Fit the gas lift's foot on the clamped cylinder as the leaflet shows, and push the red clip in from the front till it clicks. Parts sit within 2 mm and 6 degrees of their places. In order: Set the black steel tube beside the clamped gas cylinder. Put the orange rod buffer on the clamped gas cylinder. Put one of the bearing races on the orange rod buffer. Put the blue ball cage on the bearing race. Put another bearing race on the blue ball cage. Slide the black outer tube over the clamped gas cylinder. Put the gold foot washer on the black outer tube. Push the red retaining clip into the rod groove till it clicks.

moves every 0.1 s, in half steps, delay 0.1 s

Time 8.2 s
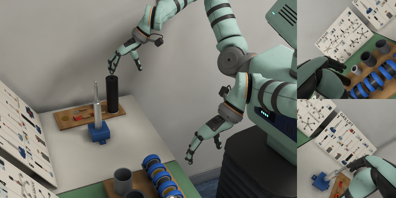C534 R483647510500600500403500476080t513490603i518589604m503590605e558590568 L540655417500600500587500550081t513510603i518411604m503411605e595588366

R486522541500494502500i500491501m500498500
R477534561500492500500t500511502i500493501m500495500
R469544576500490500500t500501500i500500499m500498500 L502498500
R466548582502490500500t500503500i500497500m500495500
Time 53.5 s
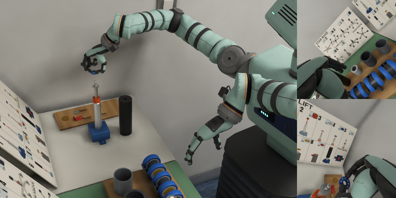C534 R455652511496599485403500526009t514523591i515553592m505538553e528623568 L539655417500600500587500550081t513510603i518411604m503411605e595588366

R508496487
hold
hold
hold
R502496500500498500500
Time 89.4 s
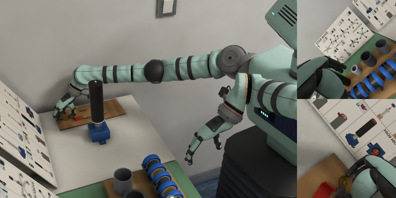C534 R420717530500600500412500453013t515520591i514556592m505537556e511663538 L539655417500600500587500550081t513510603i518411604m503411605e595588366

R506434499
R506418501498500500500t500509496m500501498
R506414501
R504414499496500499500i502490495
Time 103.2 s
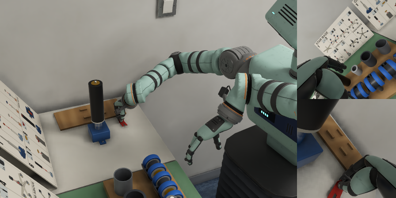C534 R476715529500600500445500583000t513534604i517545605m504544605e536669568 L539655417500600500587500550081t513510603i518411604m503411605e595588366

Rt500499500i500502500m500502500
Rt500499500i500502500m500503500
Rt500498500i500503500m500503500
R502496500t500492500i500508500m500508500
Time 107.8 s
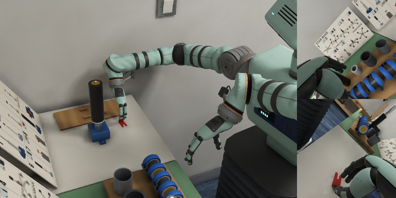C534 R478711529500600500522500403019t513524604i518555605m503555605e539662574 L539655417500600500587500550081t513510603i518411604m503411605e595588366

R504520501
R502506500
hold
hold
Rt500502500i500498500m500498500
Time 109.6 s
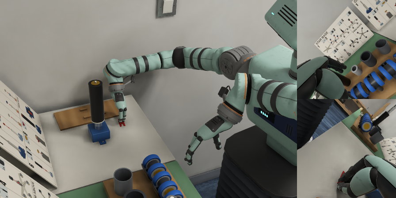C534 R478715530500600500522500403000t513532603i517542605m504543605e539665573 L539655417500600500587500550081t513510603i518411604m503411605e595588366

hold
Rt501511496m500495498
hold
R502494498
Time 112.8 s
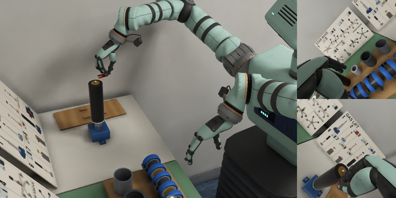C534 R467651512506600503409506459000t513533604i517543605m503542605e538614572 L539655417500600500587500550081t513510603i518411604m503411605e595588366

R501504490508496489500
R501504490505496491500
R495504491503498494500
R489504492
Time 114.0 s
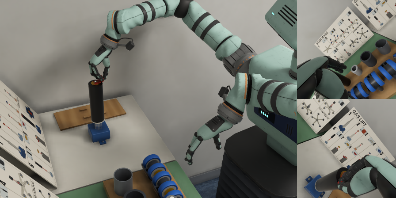C534 R463654508512599507411514456000t513533604i517542605m503542605e534607564 L539655417500600500587500550081t513510603i518411604m503411605e595588366

R502496498497500506500
R504496499
R504496501499500504500
R504496501499500504500
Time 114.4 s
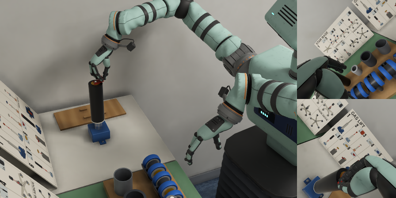C534 R463654508509599506411510456000t513533604i517543605m503542605e535608565 L539655417500600500587500550081t513510603i518411604m503411605e595588366

R504498499499500504500
R504498499497500504500
R504496501497500504500
R504496501499500504500
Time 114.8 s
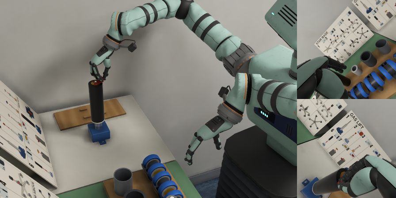C534 R463654508506600505410507456000t513533604i517543605m503542605e535609567 L539655417500600500587500550081t513510603i518411604m503411605e595588366

R504498499499500504500t499511496i500493497m501495498
R504498499497500504500
R504496501497500504500
R502496500499500504500
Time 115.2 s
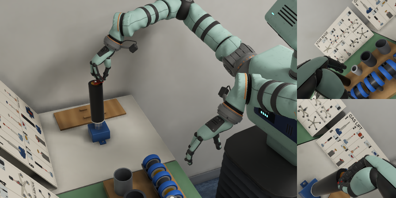C534 R463655508503600503410504456000t513533604i517543605m504542605e536610568 L539655417500600500587500550081t513510603i518411604m503411605e595588366

R502498498499500504500
R504496499497500506500
hold
R504496501499500504500
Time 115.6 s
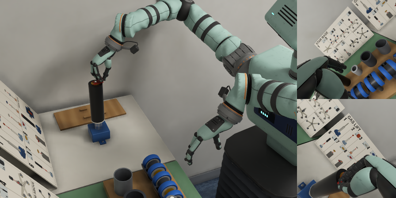C534 R463655508500600502410501456000t512533604i517542605m504542605e537612569 L539655417500600500587500550081t513510603i518411604m503411605e595588366

R504496501499500504500
R504496499497500504500
R504496499497500504500
R504496501499500504500
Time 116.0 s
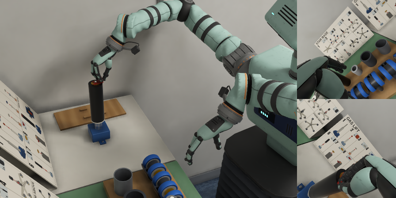C534 R463655508497600501410498456000t512533604i517542605m504542605e537613571 L539655417500600500587500550081t513510603i518411604m503411605e595588366

R504498501499500504500
R502498498497500504500
R497496495
R493496495500500502500t500512496i500494498m500495497
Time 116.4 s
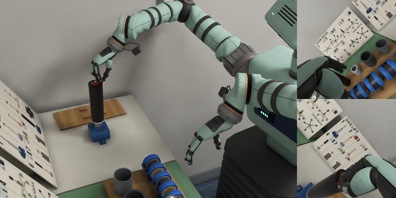C534 R462655508494600500410495456000t512532604i517542605m504542605e538614572 L539655417500600500587500550081t513510603i518411604m503411605e595588366

R489496494
R485498494t501514495i500497499
R487500494m500499499
Ri500501500
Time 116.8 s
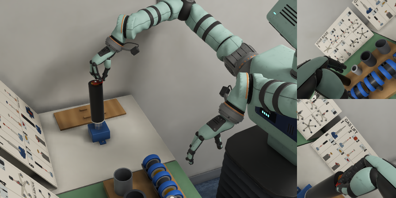C534 R461654507494600500410494456000t513528605i517539604m504538603e537612570 L540655417500600500587500550081t513510603i518411604m503411605e595588366

Rt501518494i500496498
hold
R494500497i500497498
R500500500
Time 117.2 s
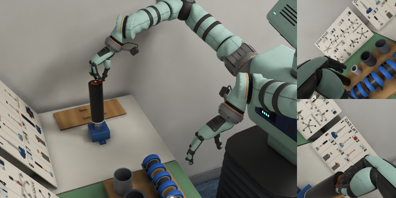C534 R461655507494600500410494456000t513526606i517537603m504539603e536611569 L540655417500600500587500550081t513510603i518411604m503411605e595589366

R508500501
R512498504
R514498504t501515495i499496498
R512498504t501513495i499493497m500497499
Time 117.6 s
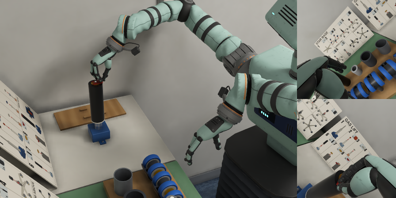C534 R462655508494600500410494456000t513531605i518541604m504541604e537613571 L539655417500600500587500550081t513510603i518411604m503411605e595589366

R510498501t501511496
hold
hold
R506494501
hold
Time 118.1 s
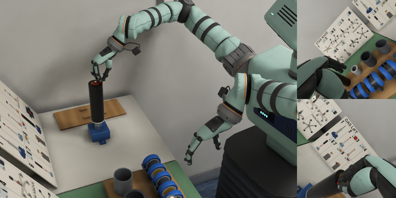C534 R462655508494600499410494456000t513532604i518542605m504542605e538615572 L539655417500600500587500550081t513510603i518411604m503411605e595588366

hold
Ri498490496m500494497
Rt501508497i498491496m500495497
Rt500503499i499496499m500498499
R506498501t500499500i501500500m500501500
Rt500499500i501501500m500501500
Rt500498500i501502499m500502500
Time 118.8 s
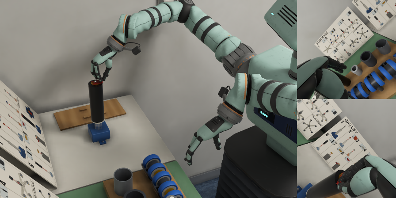C534 R462655508494600499410494456000t513532604i518543605m504543605e538614572 L539655417500600500587500550081t513510603i518411604m503411605e595588366

Rt500497500i500502499m500502500
Rt500495500i500505499m500505499
R504496499t500490500i500513500m500513500
Rt500486500i500517500m500517500
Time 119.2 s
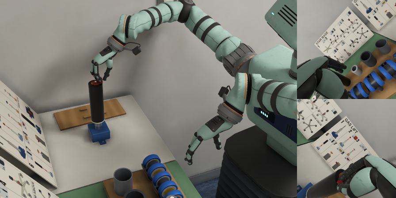C534 R463655508494600500410494456004t513529604i519546605m504546605e538614572 L539655417500600500587500550081t513510603i518411604m503411605e595588366

Rt500483501i499518501m500518501
Rt500489500m499512500
Rm499510501
Rm499508501
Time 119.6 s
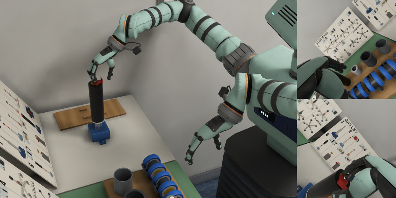C534 R463654508494600500410494456041t513512605i518567605m504565605e538614572 L540655417500600500587500550081t513510603i518411604m503411605e595588366

hold
Rm500500499
Rm500498500
R504498499
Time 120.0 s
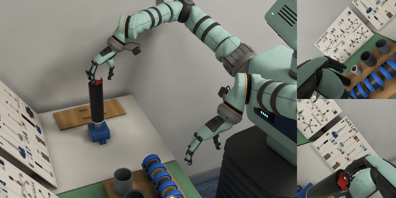C534 R462655508494600500410494456045t513511604i518567605m503570605e538614572 L539655417500600500587500550081t513510603i518411604m503411605e595588366

R504490499
R504480501
R511466506
R522454513
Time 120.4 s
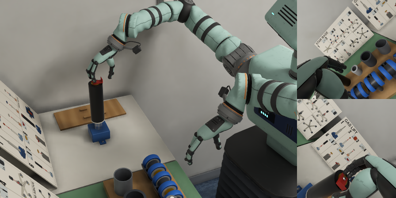C534 R463653508494600500410494456044t513511604i518567605m503568606e538614572 L539655417500600500587500550081t513510603i518411604m503411605e595588366

R541454526
R557460538
R555470538
R543478528
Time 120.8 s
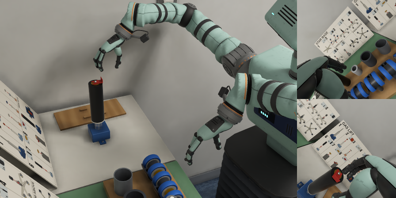C534 R472644515493600499410493456044t513511604i518568605m503568606e543625579 L540655417500600500587500550081t513510603i518411604m503411605e595588366

R524486513
hold
hold
hold
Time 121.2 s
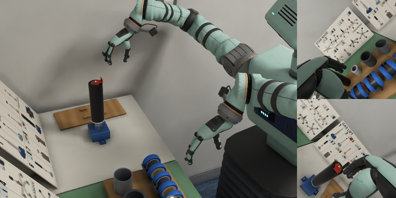C534 R476642518493600499410494456044t513511604i518568605m503568606e544627580 L539655417500600500587500550081t513510603i518411604m503411605e595588366

R504496501
hold
hold
hold
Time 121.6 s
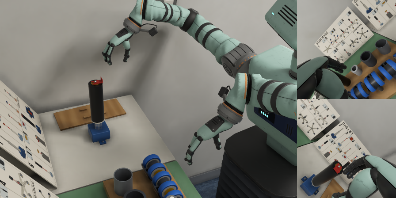C534 R476642518494600500410494456044t513511604i518568605m503568606e544627580 L539655417500600500587500550081t513510603i518411604m503411605e595588366

hold
hold
hold
hold
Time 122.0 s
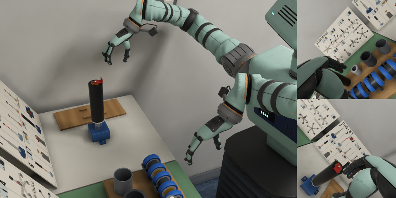C534 R476642518494600500410494456044t513511604i518568605m503568606e544627580 L539655417500600500587500550081t513510603i518411604m503411605e595588366

hold
hold
hold
hold
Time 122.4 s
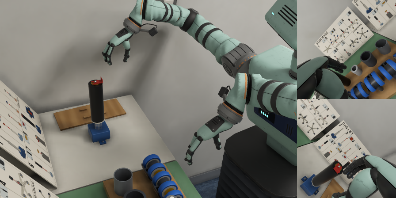C534 R476642518494600500410494456044t513511604i518568605m503568606e544627580 L539655417500600500587500550081t513510603i518411604m503411605e595588366

done
